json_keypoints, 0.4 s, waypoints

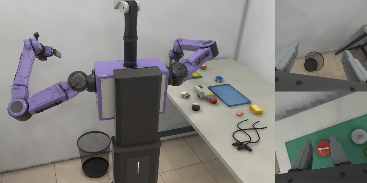R 648 -447 82, 51 -4 -86, -7 -100 0, 38. L 429 386 275, 73 -36 -58, -32 -93 17, 94. Base. Camera -1156 251 906, 85 -20 -49, -22 -97 2
{"right": {"points": [586.2, -442.4, 184.8, 649.8, -417.9, 81.9, 645.8, -475.8, 81.9]}, "left": {"points": [342.0, 429.0, 344.7, 410.9, 332.6, 284.7, 447.7, 438.6, 264.8]}, "base": [0.0, 0.0, 0.000]}

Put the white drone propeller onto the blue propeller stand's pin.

{"right": {"points": [583.2, -441.8, 147.8, 647.1, -418.3, 44.8, 642.2, -476.2, 45.0]}, "left": {"points": [342.0, 429.2, 344.6, 410.9, 332.7, 284.6, 447.8, 438.8, 264.7]}}
